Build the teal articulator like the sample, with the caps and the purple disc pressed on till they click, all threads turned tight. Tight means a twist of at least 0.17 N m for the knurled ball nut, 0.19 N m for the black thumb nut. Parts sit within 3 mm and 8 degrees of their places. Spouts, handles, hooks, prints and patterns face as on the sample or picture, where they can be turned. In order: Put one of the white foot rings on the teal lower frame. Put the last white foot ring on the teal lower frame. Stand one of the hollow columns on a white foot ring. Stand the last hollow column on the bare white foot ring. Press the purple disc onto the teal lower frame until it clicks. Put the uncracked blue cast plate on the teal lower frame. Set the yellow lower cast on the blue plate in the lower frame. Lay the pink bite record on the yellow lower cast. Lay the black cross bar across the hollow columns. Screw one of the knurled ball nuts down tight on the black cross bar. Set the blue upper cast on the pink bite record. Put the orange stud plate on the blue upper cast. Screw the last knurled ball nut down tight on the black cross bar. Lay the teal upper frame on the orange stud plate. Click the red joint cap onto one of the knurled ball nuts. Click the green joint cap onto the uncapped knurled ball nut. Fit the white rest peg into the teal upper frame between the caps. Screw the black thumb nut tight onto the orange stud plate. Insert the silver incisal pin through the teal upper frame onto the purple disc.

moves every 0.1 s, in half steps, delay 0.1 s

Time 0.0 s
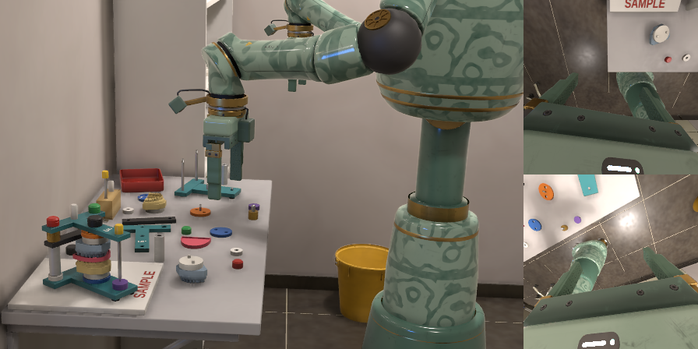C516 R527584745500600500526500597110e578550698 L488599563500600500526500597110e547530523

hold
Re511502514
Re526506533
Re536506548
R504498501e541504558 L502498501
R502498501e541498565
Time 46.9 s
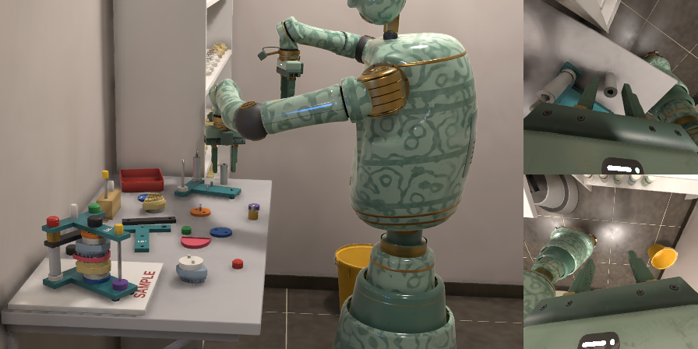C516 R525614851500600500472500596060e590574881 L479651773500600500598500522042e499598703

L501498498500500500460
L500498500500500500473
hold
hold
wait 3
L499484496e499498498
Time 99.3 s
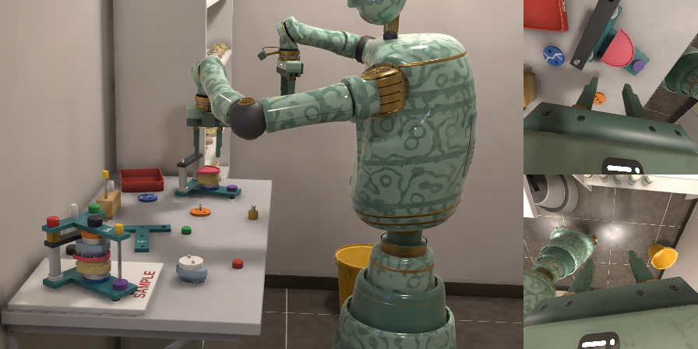C516 R525614851500600500472500596060e590574881 L471631736499600500599501514044e497591673

L570528414499440496500
L570528414501440496500
L571528415501442498500e550502409
L571526417499444498500e555502414
L562524425499448498500
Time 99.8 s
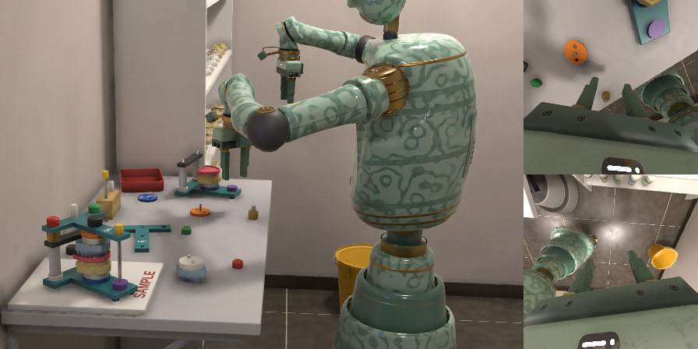C516 R525614851500600500472500596060e590574881 L489639713499600501577500563044e507590646

L552522436499454498500
L539516453499466498500
L526508470500480500500
L512504487500490500500
hold
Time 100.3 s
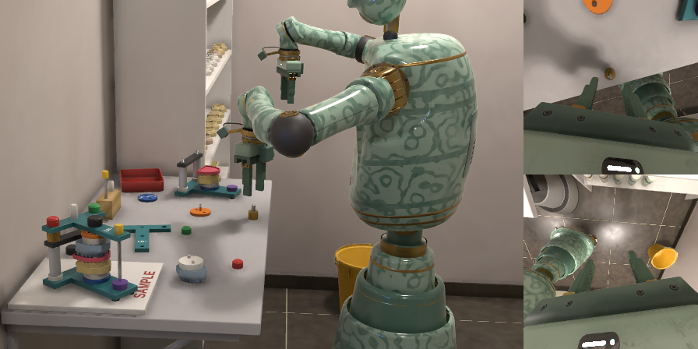C516 R525614851500600500472500596060e590574881 L500643700499600500553500585044e519589630

L500500500
hold
hold
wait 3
L501516498
L501532498500502500500
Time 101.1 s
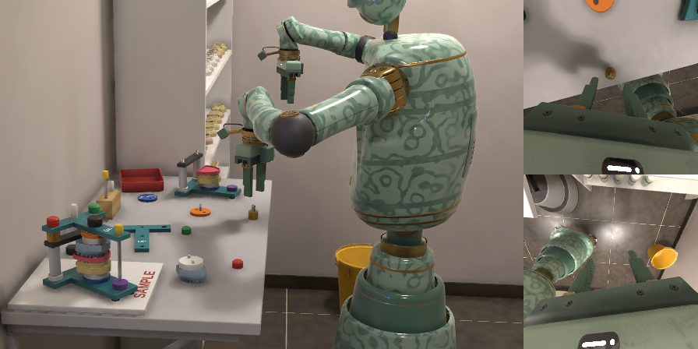C516 R525614851500600500472500596060e590574881 L500644700500600500553500585044e519589630

L501538498
L500538500
L502538501
L502536501
L500528500
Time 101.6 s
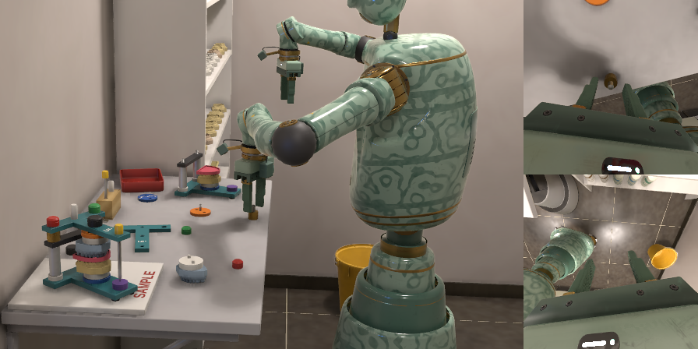C516 R525614851500600500472500596060e590574881 L500654700500600500554500584044e520594631

L500522500
L502512499
hold
L500500500
L500500500500500500460
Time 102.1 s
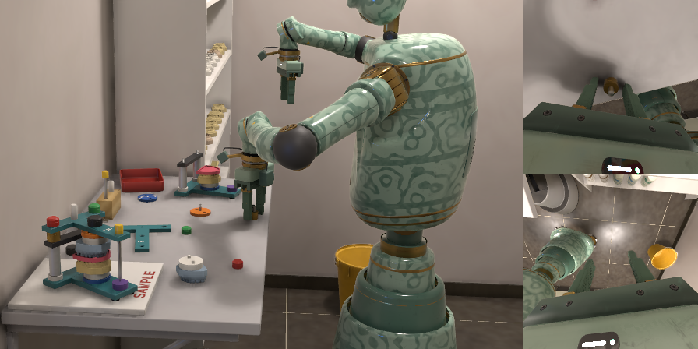C516 R525614851500600500472500596060e590574881 L500658700500600500554500584044e521596631

L500498500500500500460
L500498500500500500465
hold
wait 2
R494506479499500504460 L498486506500496500500
R484514456500500508460 L492474514500492500500
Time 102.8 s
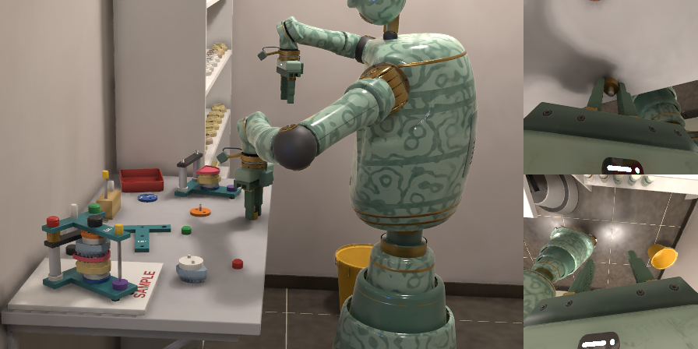C516 R525614851500600500472500596060e590574881 L500658700500600500554500584023e521596631

R473522429498500512460 L476468537500482500500
R464528410495498515480 L463464560500470500500
R461530401495498517500 L454460576500462500500
R460530396495500517500 L450458583500458500500
R460532396494500519500 L449456585499456502500
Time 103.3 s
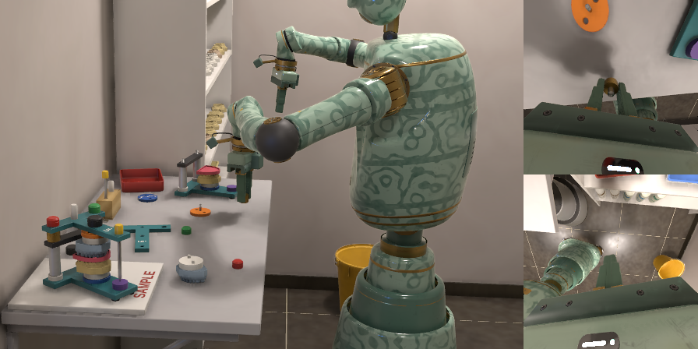C516 R517620831488599497472499596000e579578879 L493650712500600500534500594023e510594642

R461532394492498519500 L449456585499456502500
R463532395492498519500 L449458585502456501500
R461532394494500519500 L449458587502456501500
R461530394494500519500 L449460587501456502500
R460530396494498519500 L449460587501456502500
